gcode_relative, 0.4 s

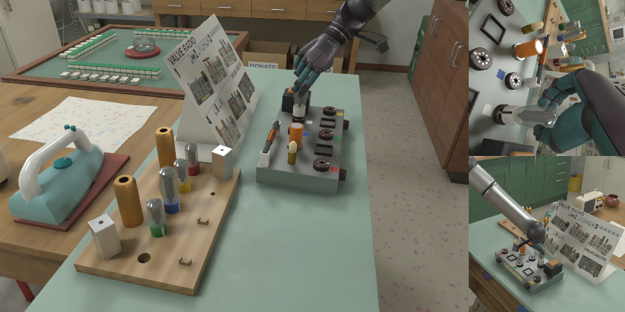R 521 -373 147, 45 -14 -88, 31 95 1, 24, tips 14 27 124, 23 66 125, 6 66 125, -10 43 56, -22 42 51. Base. Camera 476 513 525, 21 -80 -56, -97 -24 -1

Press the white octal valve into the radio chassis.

G91 G1 X-0.9 Y0.0 Z-9.0 A0.0 B-0.2 C-1.1 S9.0
